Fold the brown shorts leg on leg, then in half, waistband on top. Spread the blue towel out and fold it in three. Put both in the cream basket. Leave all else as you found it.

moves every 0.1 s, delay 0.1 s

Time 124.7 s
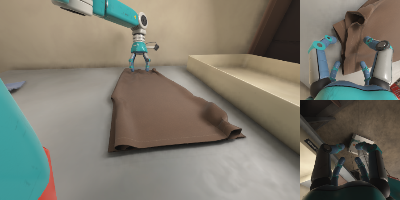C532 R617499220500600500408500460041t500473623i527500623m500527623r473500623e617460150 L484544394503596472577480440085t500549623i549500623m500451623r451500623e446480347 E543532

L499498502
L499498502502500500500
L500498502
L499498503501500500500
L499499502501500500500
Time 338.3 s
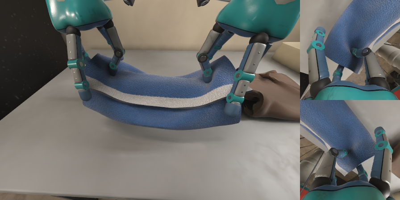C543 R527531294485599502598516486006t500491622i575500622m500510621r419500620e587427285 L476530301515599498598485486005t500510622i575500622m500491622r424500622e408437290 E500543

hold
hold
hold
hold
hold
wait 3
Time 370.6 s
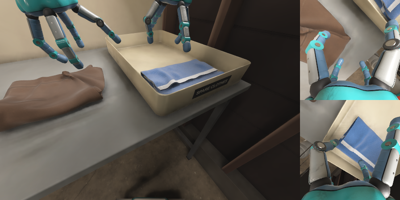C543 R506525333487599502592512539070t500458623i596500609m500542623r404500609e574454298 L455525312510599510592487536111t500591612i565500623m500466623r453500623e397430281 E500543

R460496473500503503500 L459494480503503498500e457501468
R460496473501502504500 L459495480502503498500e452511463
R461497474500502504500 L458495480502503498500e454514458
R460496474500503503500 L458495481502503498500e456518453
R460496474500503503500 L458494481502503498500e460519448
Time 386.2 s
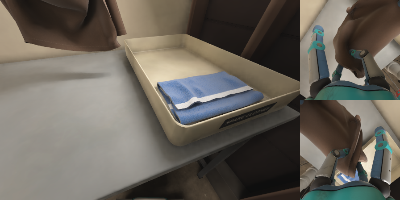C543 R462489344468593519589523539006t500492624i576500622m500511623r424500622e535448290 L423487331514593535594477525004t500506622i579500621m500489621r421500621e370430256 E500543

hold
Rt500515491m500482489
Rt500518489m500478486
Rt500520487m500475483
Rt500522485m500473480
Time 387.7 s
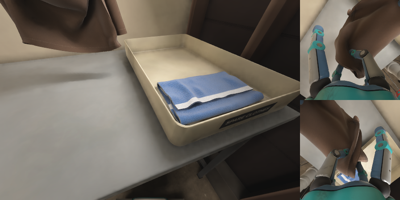C543 R461489344468593519589523539005t500492623i576500622m500511622r424500622e535448290 L423487331514593535594477525004t500506622i579500621m500489621r421500621e370430256 E500543

hold
hold
hold
hold
hold
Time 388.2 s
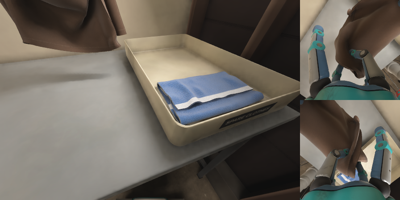C543 R461489344468593519589523539005t500492623i576500622m500511622r424500622e535448290 L423487331514593535594477525004t500506622i579500621m500489621r421500621e370430256 E500543

hold
hold
hold
hold
hold
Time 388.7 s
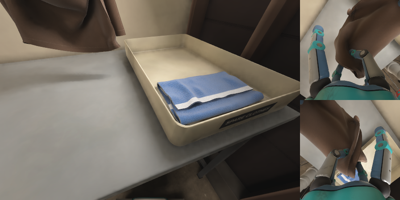C543 R461489344468593519589523539005t500492623i576500622m500511622r424500622e535448290 L423487331514593535594477525004t500506622i579500621m500489621r421500621e370430256 E500543

hold
hold
hold
hold
hold
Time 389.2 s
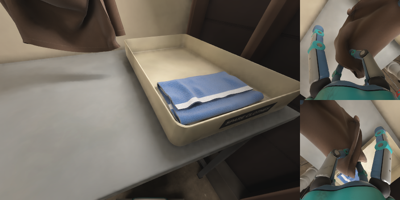C543 R461489344468593519589523539005t500492623i576500622m500511622r424500622e535448290 L423487331514593535594477525004t500506622i579500621m500489621r421500621e370430256 E500543

hold
hold
hold
hold
hold
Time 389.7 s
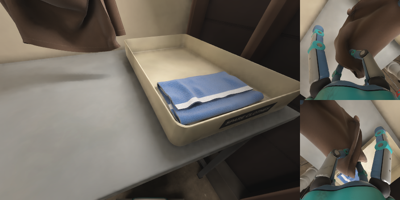C543 R461489344468593519589523539005t500492623i576500622m500511622r424500622e535448290 L423487331514593535594477525004t500506622i579500621m500489621r421500621e370430256 E500543

hold
hold
hold
hold
hold
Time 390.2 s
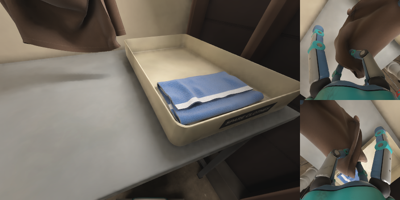C543 R461489344468593519589523539005t500492623i576500622m500511622r424500622e535448290 L423487331514593535594477525004t500506622i579500621m500489621r421500621e370430256 E500543

hold
hold
hold
hold
hold
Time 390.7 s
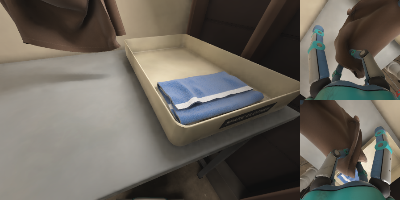C543 R461489344468593519589523539005t500492623i576500622m500511622r424500622e535448290 L423487331514593535594477525004t500506622i579500621m500489621r421500621e370430256 E500543

hold
hold
hold
hold
hold
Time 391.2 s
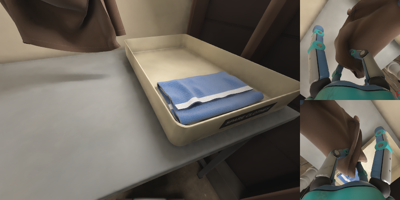C543 R461489344468593519589523539005t500492623i576500622m500511622r424500622e535448290 L423487331514593535594477525004t500506622i579500621m500489621r421500621e370430256 E500543

hold
hold
hold
hold
hold
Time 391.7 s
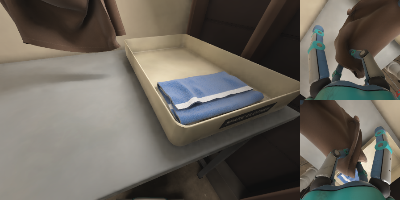C543 R461489344468593519589523539005t500492623i576500622m500511622r424500622e535448290 L423487331514593535594477525004t500506622i579500621m500489621r421500621e370430256 E500543

hold
hold
hold
hold
hold
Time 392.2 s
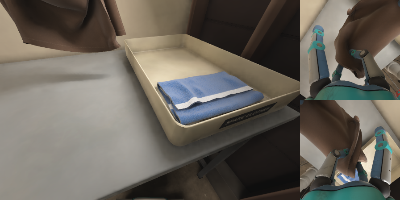C543 R461489344468593519589523539005t500492623i576500622m500511622r424500622e535448290 L423487331514593535594477525004t500506622i579500621m500489621r421500621e370430256 E500543

hold
hold
hold
hold
hold
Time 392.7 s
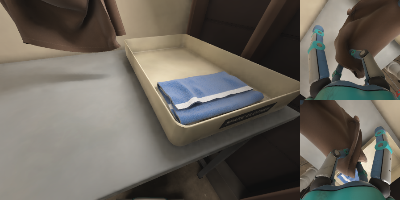C543 R461489344468593519589523539005t500492623i576500622m500511622r424500622e535448290 L423487331514593535594477525004t500506622i579500621m500489621r421500621e370430256 E500543

hold
hold
hold
hold
hold
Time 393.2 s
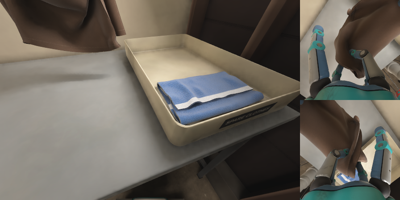C543 R461489344468593519589523539005t500492623i576500622m500511622r424500622e535448290 L423487331514593535594477525004t500506622i579500621m500489621r421500621e370430256 E500543

hold
hold
hold
R510496508502500501500 L510497507502500501500
R520495516505500502500 L520495516505500501500
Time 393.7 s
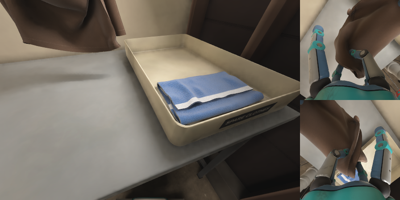C543 R462489345468593519589523539005t500492623i576500622m500511622r424500622e535448290 L423487332514593535594477525004t500506622i579500621m500489621r421500621e370430256 E500543

R526494521506500502500 L524495520506500502500
R525494521505500502500 L523494520505500502500
R522494519505500502500t500523483m500470477 L522494519505500502500
R522494518506500502500t500524482m500469475 L522494519506500502500
R524494519506500502500t500525481m500468474 L523494519506500502500
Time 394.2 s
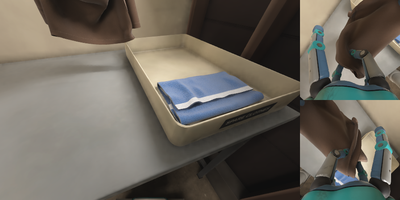C543 R474487356464589528588523541005t500492623i576500622m500511622r424500622e547447294 L436485343511589544595478522004t500506622i579500621m500489621r421500621e380428267 E500543

R524494519505500502500 L523495519506500502500e523494515
R522494519505500502500t500523483m500470477 L522495519506500502500
R523495519505500501500t500518488i499500500m500477484r501500500 L522494519505500502500
R523494520506500501500t500513493m500484491 L523494518505500501500
R523494519506500502500t500513492r501500500 L523495518506500501500
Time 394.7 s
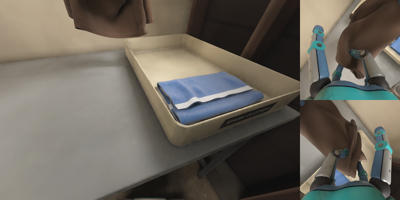C543 R487485368461585537588521543005t500492623i575500622m500511622r425500622e556448296 L448483355508585552596479520004t500506622i579500621m500489621r421500621e392426276 E500543

R524496517505501502500 L523497516506500502500
R525499514505500502500 L524499514505500502500
R525499514505500502500 L525499514505500502500
R525499514505500502500 L525499514505500502500
R525499514505500501500 L525500513505500502500
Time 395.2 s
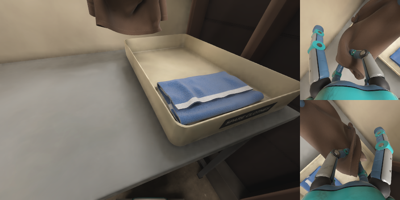C543 R500484378458579544587520545006t500492624i575500622m500511623r425500622e566450297 L462483364505580560596480518003t500506622i579500621m500489621r421500621e405427283 E500543

R525499513505500501500 L525500513505500501500
R525499514505500502500 L525499513505500501500
R525499514505500502500 L525499513505500502500e529504507
R525500514504500502500 L525500514505500502500
R526499514505500502500 L525499514506500502500
